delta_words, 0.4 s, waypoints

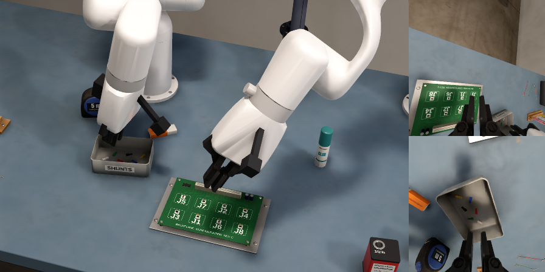R -145 913 1040, -20 97 10, -43 0 -90, 12. L 58 839 848, -52 82 -25, -85 -51 8, 7. Camera 996, 3 66 75, 100 -4 0

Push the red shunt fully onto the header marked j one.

R down 26 away 2 tipaway 0 L right 0 tipaway 0 open 1
